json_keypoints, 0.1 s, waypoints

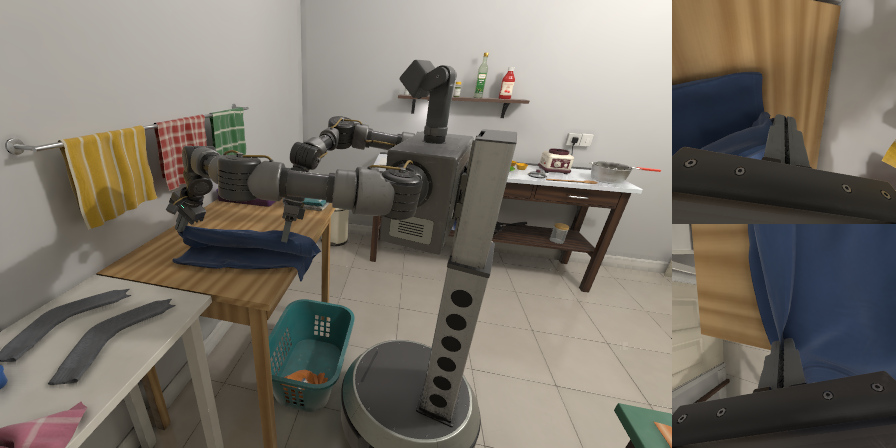R 464 185 196, 6 36 -93, 53 -81 -27, 3. L 773 348 231, 51 7 -86, 86 -4 51, 2. Base. Camera -133 992 714, 41 -81 -42, -89 -46 2
{"right": {"points": [456.7, 142.6, 308.0, 458.1, 194.9, 199.3, 470.4, 176.0, 192.9]}, "left": {"points": [711.3, 339.9, 333.5, 782.3, 347.3, 236.4, 763.4, 348.3, 225.2]}, "base": [0.0, 0.0, 0.000]}

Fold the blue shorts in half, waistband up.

{"right": {"points": [451.0, 160.6, 283.0, 451.8, 210.4, 173.1, 465.8, 190.7, 167.1]}, "left": {"points": [708.9, 361.7, 288.1, 776.9, 371.1, 189.1, 759.6, 370.1, 179.2]}}
